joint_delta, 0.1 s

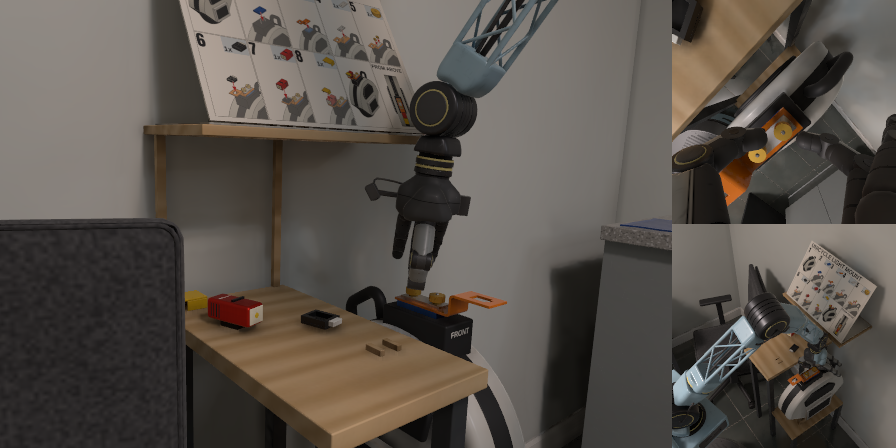R joints 32 41 19 108 -20 28 59, 701 -180 843, 11 2 -99, 50 -86 4, 33, tips 0 -32 159, 30 125 157, 0 25 160, -30 125 157. Torso joints 487. Base. Camera 307 559 1059, 60 -79 -15, -79 -61 3

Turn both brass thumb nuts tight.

R499503498500500497501495t500505499i500500500m500500500r500500500 B500500500
